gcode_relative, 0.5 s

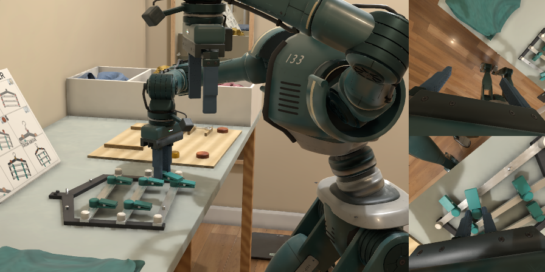R 365 -161 69, 0 0 -100, 69 72 0, 23. L 371 330 346, 0 0 -100, 0 -100 0, 110. Base. Camera 585 1377 556, -20 -95 -25, -98 20 2

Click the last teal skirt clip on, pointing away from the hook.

T1 G91 G1 X10.0 Y92.5 Z-0.4 A0.0 B-0.1 C19.4 S13.3
